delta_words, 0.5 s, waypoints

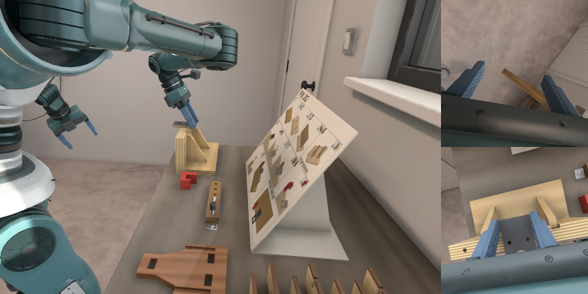R -76 267 882, 48 87 -2, -5 0 -100, 47. L -495 379 974, 24 87 44, 80 -43 42, 88. Base. Camera 1240, 2 37 93, 100 -5 0

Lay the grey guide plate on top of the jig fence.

R right 1 tipright 1 open 15 L right 0 tipaway 1 tipleft 1
